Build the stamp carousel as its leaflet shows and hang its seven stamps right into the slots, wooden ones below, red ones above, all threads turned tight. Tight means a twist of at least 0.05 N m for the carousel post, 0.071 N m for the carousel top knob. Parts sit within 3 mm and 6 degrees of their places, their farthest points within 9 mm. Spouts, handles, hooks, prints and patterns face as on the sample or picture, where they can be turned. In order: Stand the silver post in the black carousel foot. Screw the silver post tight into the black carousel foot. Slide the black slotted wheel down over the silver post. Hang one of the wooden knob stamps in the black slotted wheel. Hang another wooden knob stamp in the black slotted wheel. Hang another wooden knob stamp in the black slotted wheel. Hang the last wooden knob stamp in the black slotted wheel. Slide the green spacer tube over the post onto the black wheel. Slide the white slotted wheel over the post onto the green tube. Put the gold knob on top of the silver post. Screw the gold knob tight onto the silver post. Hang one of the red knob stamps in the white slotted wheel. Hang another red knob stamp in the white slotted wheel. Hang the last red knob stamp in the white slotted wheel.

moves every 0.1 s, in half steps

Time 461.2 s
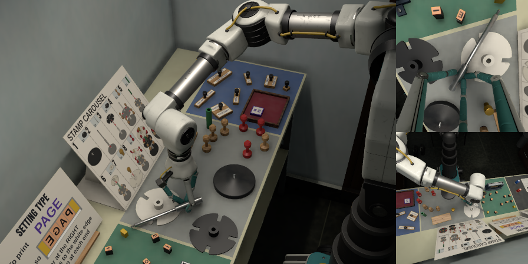C545 R479781465500600500459500591018t500479699i506510697m491510697e530678531

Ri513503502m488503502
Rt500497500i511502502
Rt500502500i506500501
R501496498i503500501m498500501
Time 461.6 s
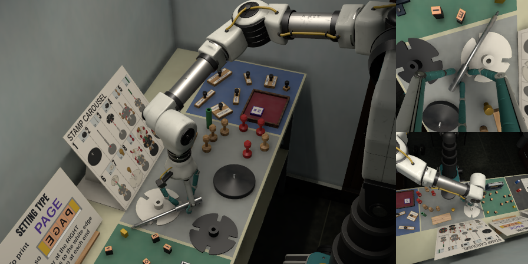C545 R479781465500600501459500591036t500474699i520513699m480513699e529678531

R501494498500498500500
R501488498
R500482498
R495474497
